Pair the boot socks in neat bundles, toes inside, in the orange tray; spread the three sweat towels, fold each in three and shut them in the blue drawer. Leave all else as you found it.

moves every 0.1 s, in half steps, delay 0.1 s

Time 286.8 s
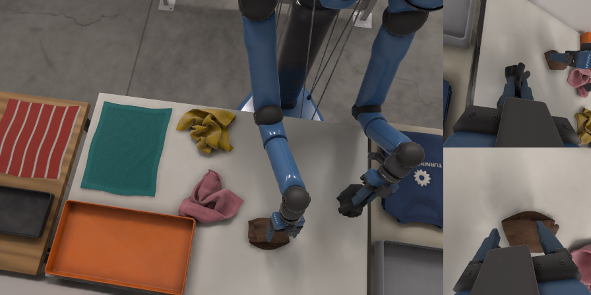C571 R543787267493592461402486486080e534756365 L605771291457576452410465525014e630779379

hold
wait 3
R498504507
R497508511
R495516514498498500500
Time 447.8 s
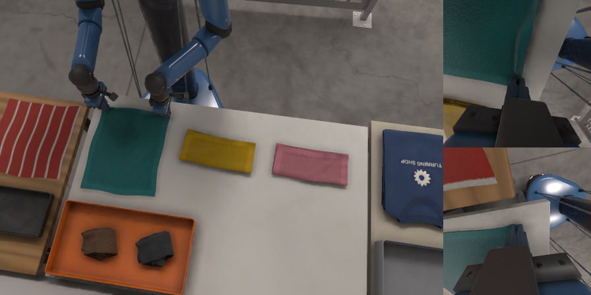C571 R377797395500600496516504599004e374741477 L439798387499600497516503599005e492743448

R496458476496500501500 L496458476496500499500
R495456470494500501500 L495456470494500501500
R494458467494500501500 L494458467494500501500
R492462461494500501500 L493462463494500500500
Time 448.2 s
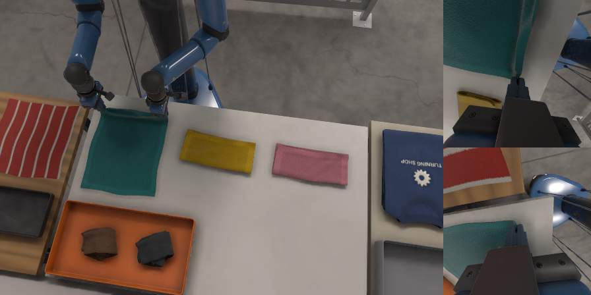C571 R375787389499600492516508598004e375742472 L438787380498600493516508598005e489743445

R491468457492500502500 L491468457492498500500
R491472455492500502500 L493472454492498500500
R490476453494500501500 L492476452492500502500
R492486451 L492486451498500500500
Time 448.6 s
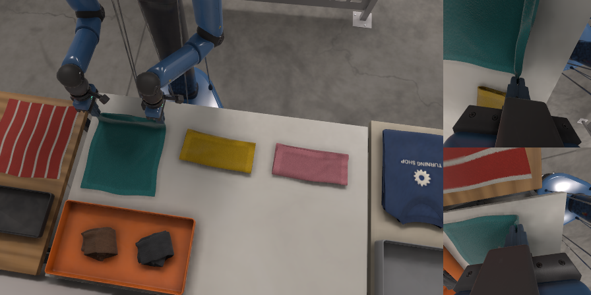C571 R373781379498599487515513598004e375744463 L436781370498599487515513598005e484744439

R492496451502500500500 L490496451504500499500
R491510455510500498500 L490508453510500498500
R491520457516500498500 L491520457514500497500
R492526459518500497500 L492526461518500497500
